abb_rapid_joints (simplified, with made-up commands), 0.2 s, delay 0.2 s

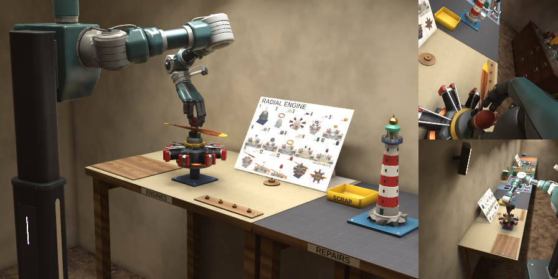R joints 101 35 -119 100 -84 104 1, 467 -201 1014, -1 -1 -100, -50 -87 1, 36, tips 15 21 124, 23 71 125, 6 72 125, -10 40 66, -22 39 60. Torso joints 791. Base. Camera -1374 -1299 1433, 85 48 -22, 49 -87 0
MoveAbsJ [101.0,35.3,-119.1,99.8,-83.8,103.9,0.7], v10, fine, tool0;
g_MoveTo 35.6;
Set_thumb [14.7,21.3,124.2];
Set_index [23.3,71.4,125.2];
Set_middle [5.9,72.3,125.0];
Set_ring [-9.9,40.4,65.8];
Set_little [-21.6,38.9,59.8];
Set_torso [790.5];
Set_base [0.0,0.0,0.0];

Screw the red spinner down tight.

MoveAbsJ [105.9,40.7,-124.6,118.9,-110.8,95.5,-30.7], v400, fine, tool0;
g_MoveTo 35.9;
Set_thumb [14.9,21.1,124.2];
Set_index [23.3,72.0,125.1];
Set_middle [5.8,72.8,125.0];
Set_ring [-9.9,40.2,65.5];
Set_little [-21.4,38.9,59.8];
Set_base [0.0,-0.1,0.0];
